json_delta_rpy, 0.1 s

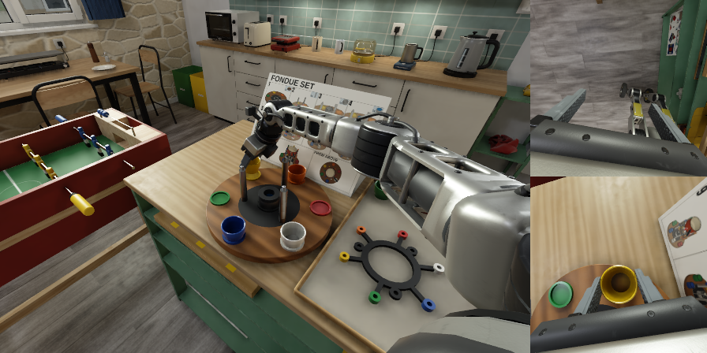R 665 -371 79, 45 15 -88, 31 -95 0, 56. L 330 330 286, 0 0 -100, 0 -100 0, 110. Base. Head -34 37. Camera 112 -49 506, 66 -45 -61, -56 -83 0

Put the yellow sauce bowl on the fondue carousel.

{"right": {"grip": 0.42}}
